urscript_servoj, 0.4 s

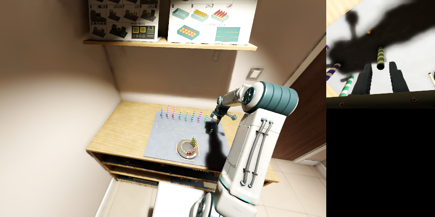R joints 19 39 12 96 -10 46 -68, 595 -98 917, 1 0 -100, -91 42 -1, 29. Torso joints 531. Base. Camera 6 167 1550, 73 15 -66, 20 -98 0
servoj([0.3271, 0.6735, 0.2035, 1.6755, -0.1785, 0.8025, -1.1833])
rq_move(189)
set_torso([0.531])
set_base([0.000, 0.000, 0.0000])

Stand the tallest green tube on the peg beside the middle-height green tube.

servoj([0.3235, 0.6998, 0.1978, 1.6845, -0.1855, 0.7671, -1.1776])
set_base([0.000, 0.000, -0.0006])
